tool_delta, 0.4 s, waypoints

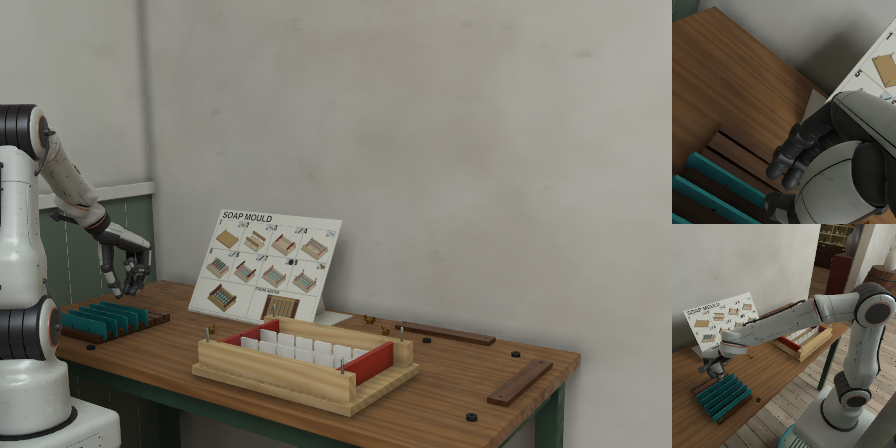R -555 464 1843, 1 100 0, 57 -1 82, 12, tips 21 50 176, 34 83 178, 9 84 178, -14 57 94, -30 55 85. Base. Camera 558, 0 16 99, 100 2 0

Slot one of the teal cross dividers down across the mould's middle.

R513503513500501499501t500500500i500500500m500500500r500500500l500500500 B500500500
